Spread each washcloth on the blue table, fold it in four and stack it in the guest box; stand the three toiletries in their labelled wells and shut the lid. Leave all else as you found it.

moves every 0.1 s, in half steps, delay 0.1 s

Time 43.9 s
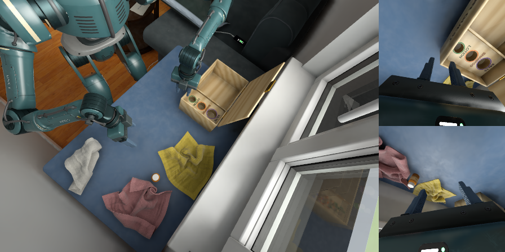C570 R478676291536593489480519596078e392659297 L524677341502600495593497463037e552610413

R556516473503490523500 L518508414506522501500
R556516473503490523487 L518508414503522500500e467506427
R554516475502490522500 L518508417503520500500
R551518474501492520487 L518510421503518500500
R545520476501494517500 L520512432503514500500
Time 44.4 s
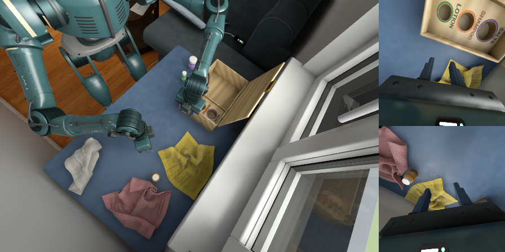C570 R492681284516599494468510594047e414652296 L529679318500600499584500446037e543614392

R541522480501494514494 L519516444502510499500
R535530482502494512500 L518526455502506499500
R531538485503496510497 L518538462500504500500
R528546487505496509500 L518552468499504498500
R527548489503496507497 L515558470
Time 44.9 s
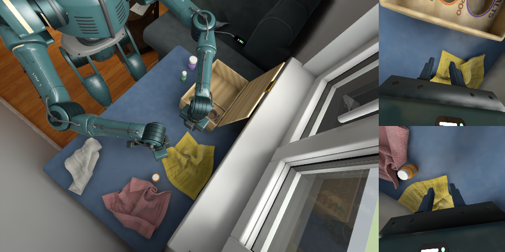C570 R501690280504600498463503593038e428647300 L533688306499600500580501441037e533621380

R521544491502498506500 L513556474499502498500
R515536493502498506500 L511546481
R507520497 L505526491500502500500
hold
hold
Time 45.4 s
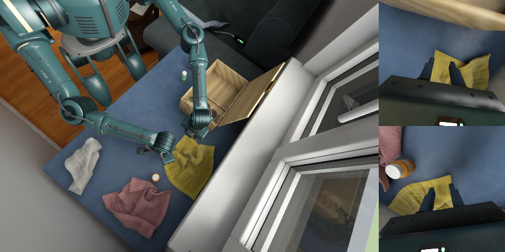C570 R505697278500600500461500592035e434646304 L535698302500600500579501439037e526628375

hold
hold
hold
R503516500 L499516496
R504534502 L495532491
R504544502 L492542491
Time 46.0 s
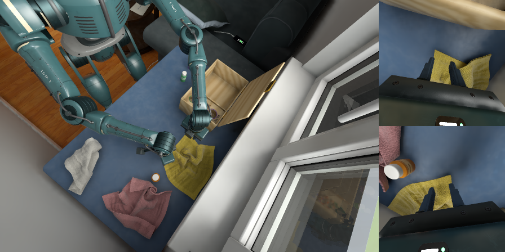C570 R505701278500600500461500592035e435647305 L535701301500600500580501439037e523630374

R503540500 L494540492
R501530502 L496530495
R501520502 L499520498
R500512500 L500512500
R500508500 L499510498
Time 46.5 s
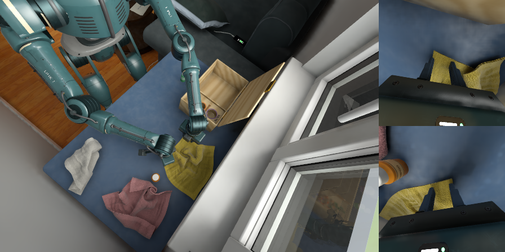C570 R506708279500600500461500592035e436649307 L534708300500600500580500439037e518635371

L500506500500500500497
R500502500
hold
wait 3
R500504500
R500506500
